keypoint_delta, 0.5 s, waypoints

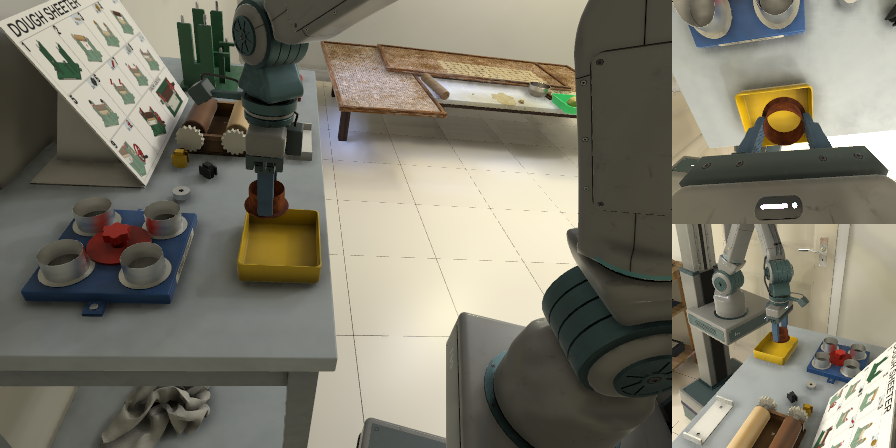R -63 342 496, -1 100 -1, -3 1 100, 53. Base. Camera 438, 7 61 79, 99 -11 0

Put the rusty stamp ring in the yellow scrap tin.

R521526480501499509501500489 B500500499
